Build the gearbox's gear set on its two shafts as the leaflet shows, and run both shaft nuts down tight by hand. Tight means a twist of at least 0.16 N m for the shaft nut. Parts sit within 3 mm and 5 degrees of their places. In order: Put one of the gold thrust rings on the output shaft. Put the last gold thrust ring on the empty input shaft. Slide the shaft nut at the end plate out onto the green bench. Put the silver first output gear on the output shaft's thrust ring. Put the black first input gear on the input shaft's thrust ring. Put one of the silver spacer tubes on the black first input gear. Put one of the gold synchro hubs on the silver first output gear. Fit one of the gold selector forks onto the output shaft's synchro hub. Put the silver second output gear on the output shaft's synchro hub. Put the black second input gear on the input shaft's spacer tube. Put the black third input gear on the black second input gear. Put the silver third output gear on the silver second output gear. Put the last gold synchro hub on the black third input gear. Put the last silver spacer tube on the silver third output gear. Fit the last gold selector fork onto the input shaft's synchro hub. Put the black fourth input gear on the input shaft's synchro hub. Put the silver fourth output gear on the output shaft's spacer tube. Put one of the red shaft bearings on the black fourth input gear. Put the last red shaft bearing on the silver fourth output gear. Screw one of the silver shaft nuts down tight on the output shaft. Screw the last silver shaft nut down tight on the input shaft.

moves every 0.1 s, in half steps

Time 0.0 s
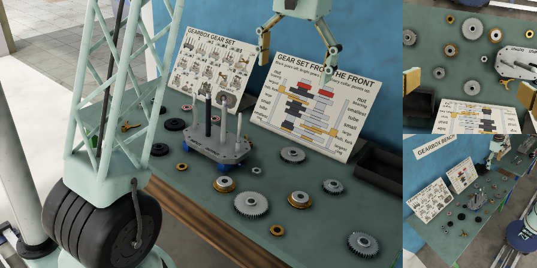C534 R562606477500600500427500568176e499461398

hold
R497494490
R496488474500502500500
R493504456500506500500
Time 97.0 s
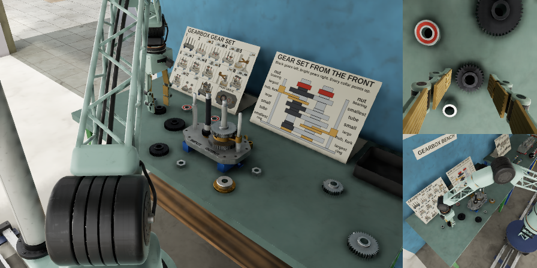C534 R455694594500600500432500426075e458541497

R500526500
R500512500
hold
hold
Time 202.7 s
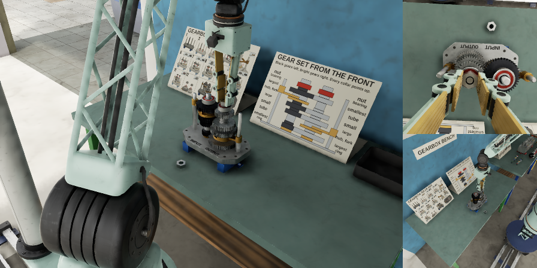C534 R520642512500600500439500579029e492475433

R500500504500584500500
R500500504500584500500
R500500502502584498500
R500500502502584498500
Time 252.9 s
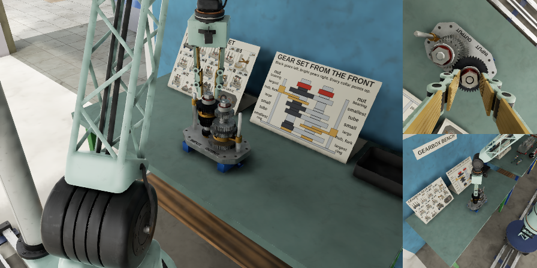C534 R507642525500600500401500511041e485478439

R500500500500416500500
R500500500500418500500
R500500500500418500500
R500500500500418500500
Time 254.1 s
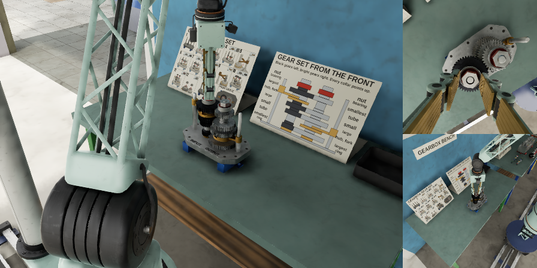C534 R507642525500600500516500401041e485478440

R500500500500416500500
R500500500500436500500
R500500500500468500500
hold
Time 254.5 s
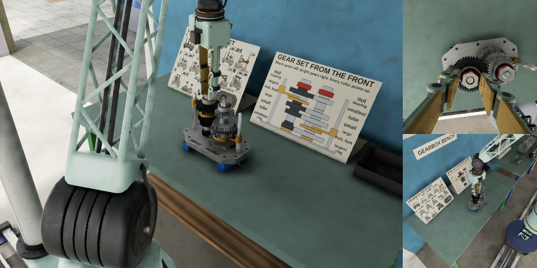C534 R507642525500600500552500415041e485478440

hold
R500500500500502500478
hold
hold
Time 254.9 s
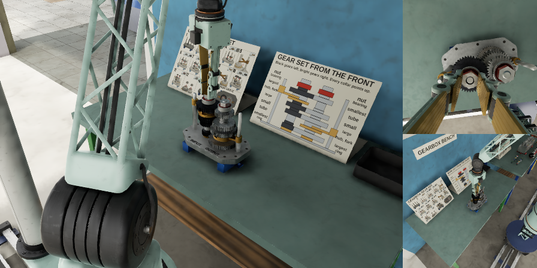C534 R507642525500600500551500414029e485478440

hold
hold
hold
R500500502500518500500
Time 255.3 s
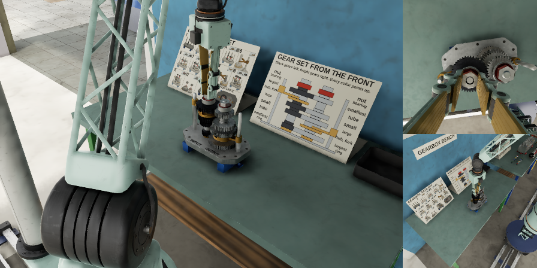C534 R507642525500600500550500414029e485478440

R500500502500552500500
R500500502502576500500
R500500502500584500500
R500500502500584500500
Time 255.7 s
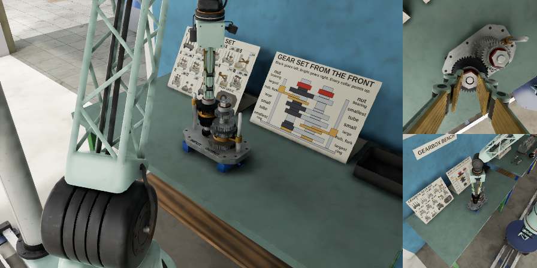C534 R507642525500600500499500400029e485478440

R500500502500584500500
R500500502500584500500
R500500502500584500500
R500500502500584500500
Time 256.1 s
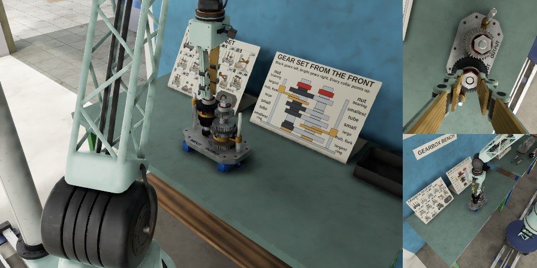C534 R507642525500600500441500419029e485478440

R500500502500584500500
R500500502500584498500
R500500502500582498500
R500500502500582500500
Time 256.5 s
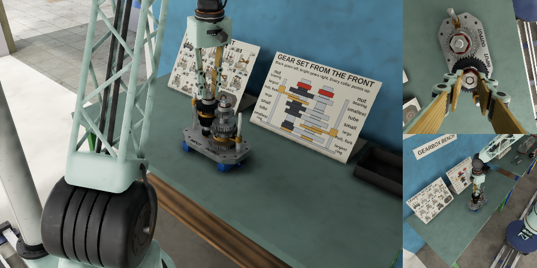C534 R507642525500600500405500468029e485478440

R500500502502584500500
R500500502500584500500
R500500502500584500500
R500500502500584500500
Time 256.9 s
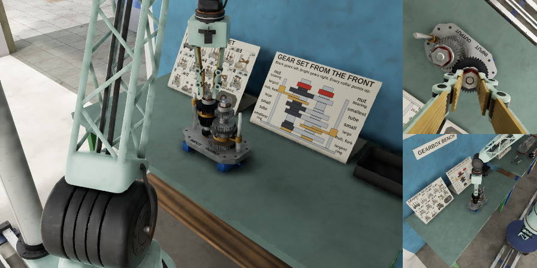C534 R507642525500600500404500528029e485478440

R500500502502584500500
R500500502500584500500
R500500502500584500500
R500500502500584500500
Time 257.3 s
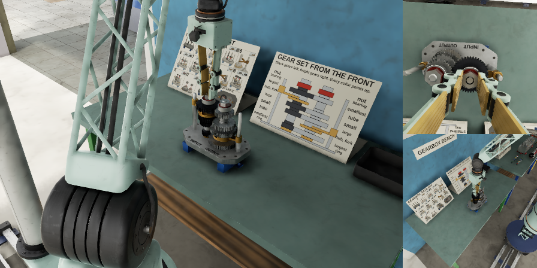C534 R507642525500600500438500579029e485478440

R500500502502584498500
R500500502500584498500
R500500502500582500500
R500500502500582500500
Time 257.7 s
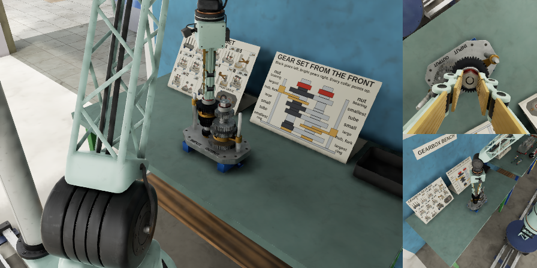C534 R507642525500600500495500600029e485478440

R500500502500582500500
R500500502500584500500
R500500502500584500500
R500500502500584500500
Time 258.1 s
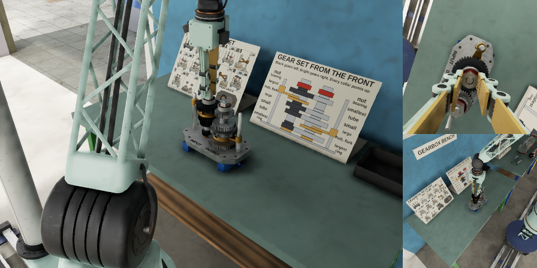C534 R507642525500600500554500584029e485479440

R500500502500582500500
R500500502500582500500
R500500502500582500500
R500500502500582500500
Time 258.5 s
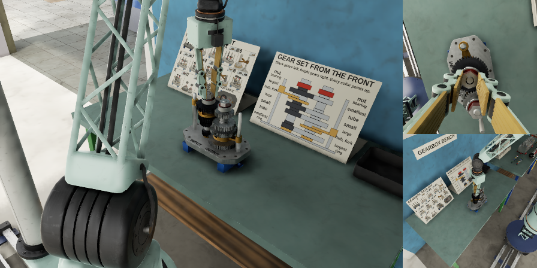C534 R507642525500600500593500538029e485479440

R500500502500584500500
R500500502500566498500
R500500502500532498500
hold
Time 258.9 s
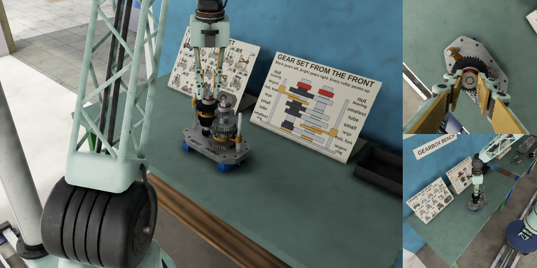C534 R507642525500600500600500501029e485479440

hold
R500500502500498500514
R500500502500498500512
hold
hold
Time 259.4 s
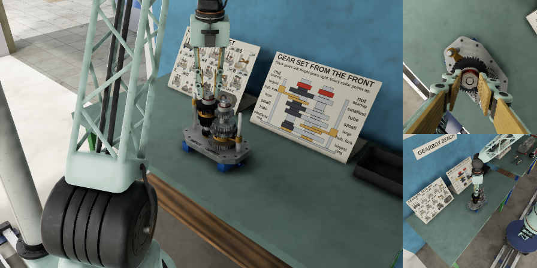C534 R507642525500600500600500501041e485479440

R500500498
hold
R500500500500494500500
R500500500500466500500
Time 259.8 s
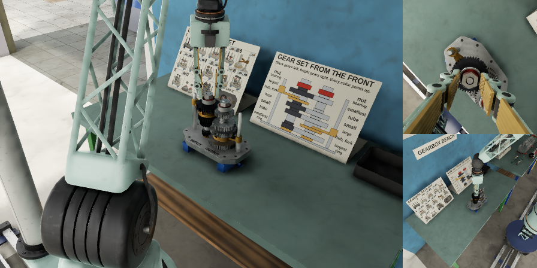C534 R507642525500600500600500503041e485479440

R500500500500436500500
R500500500500420500500
R500500500500416500500
R500500500500416500500
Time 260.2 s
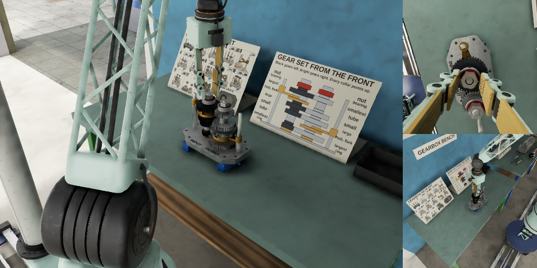C534 R507642525500600500585500553041e485479440

R500500500500416500500
R500500500500416500500
R500500500500418500500
R500498500500418500500
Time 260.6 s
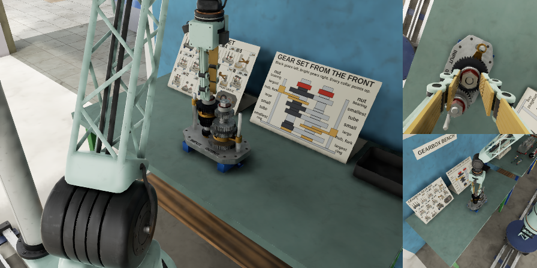C534 R507642525500600500538500593041e485478440

R500500500500418500500
R500500500500418500500
R502500500500418500500
R502500500500416500500
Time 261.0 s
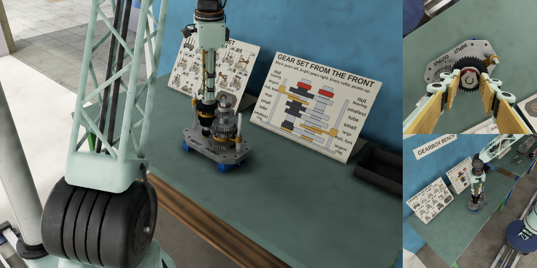C534 R507642525500600500478500598041e485478440

R500500500500416500500
R498500500500418500500
R500500500500418500500
R500500500500418500500
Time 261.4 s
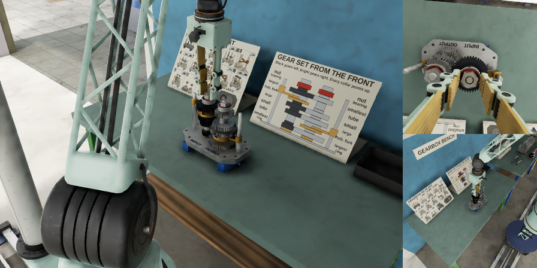C534 R507642525500600500426500567041e485478440

R500500500500416500500
R500500500500418500500
R500500500498418500500
R500500500498416500500
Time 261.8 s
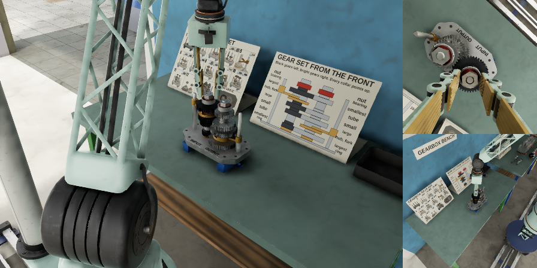C534 R507642525500600500401500512041e485478440

R500500502500416500500
R500500500500418500500
R500500500500418500500
R500500500500416500500
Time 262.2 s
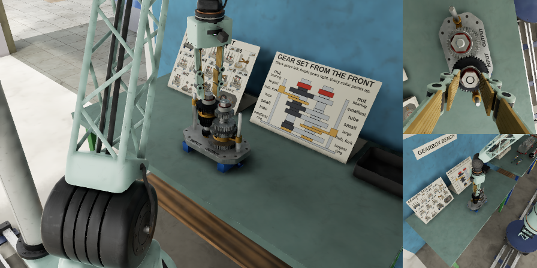C534 R507642525500600500412500452041e485478440

R500500500500416500500
R500500500500418500500
R500500500500418500500
R500500498500418500500
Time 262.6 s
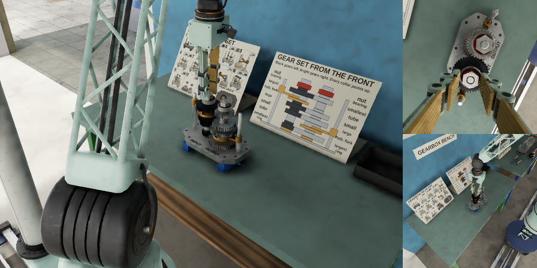C534 R507642525500600500457500410041e485478440

R500500498500418500500
R500500500500418500500
R500500502500418500500
R500500500500416500500
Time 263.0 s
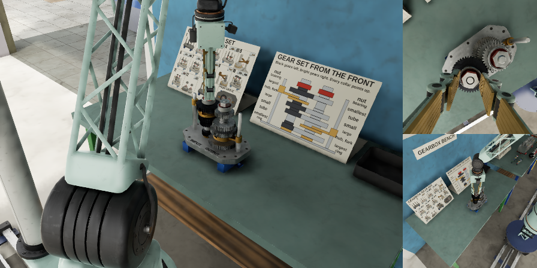C534 R507642525500600500516500401041e485478440

R500500500500422500500
R500500500500452500500
hold
hold
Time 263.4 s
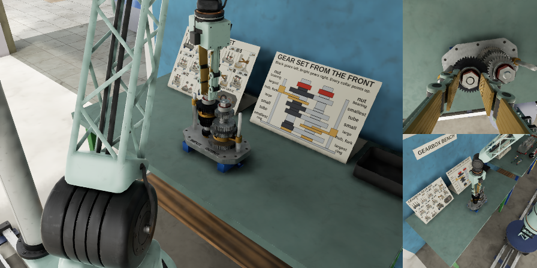C534 R507642525500600500551500414041e485478440

R500500500500500500478
hold
hold
hold
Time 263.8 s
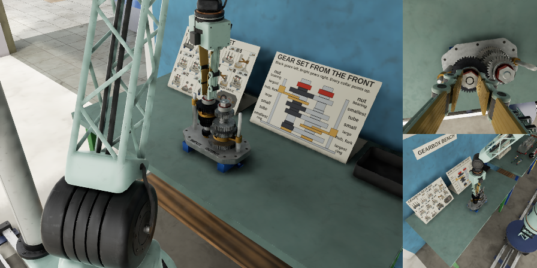C534 R507642525500600500552500414029e485478440

hold
hold
R500500502500506500500
R500500502500536500500
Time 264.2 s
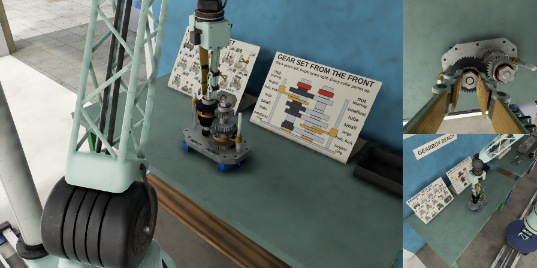C534 R507642525500600500550500414029e485479440

R500500502500566500500
R500500502500580500500
R500500502502584500500
R500500502502586500500
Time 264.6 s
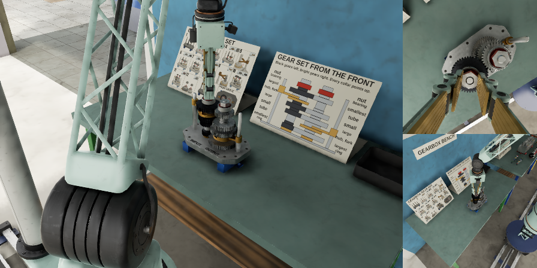C534 R507642525500600500499500400029e485478440

R500500502500584500500
R500500502500584500500
R500500502502584500500
R500500502502584500500
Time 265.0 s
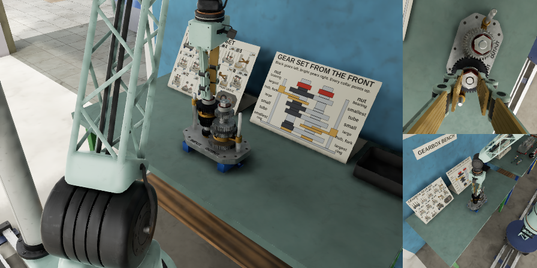C534 R507642525500600500441500419029e485478440

R500500502500584500500
R500500502500584500500
R500500502502584500500
R500500502500584500500
